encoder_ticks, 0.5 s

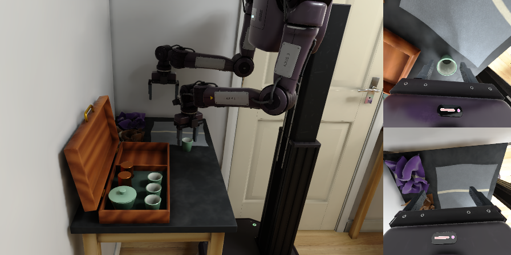R joints 1 4 0 97 29 -99 60, 449 -286 148, 0 0 -100, -100 0 0, 110. L joints 2 0 -43 80 -13 -81 -4, 347 -40 46, 0 0 -100, -87 -50 0, 66. Torso joints 945. Base. Camera 454 1040 600, -10 -90 -41, -99 8 6
2061,2097,2053,3149,2383,923,2736,110,2075,2051,1556,2961,1904,1122,1998,66,945,0,0,2048

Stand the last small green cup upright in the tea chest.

2061,2097,2053,3149,2383,923,2736,110,2076,2050,1558,2959,1903,1122,1997,58,945,0,0,2048
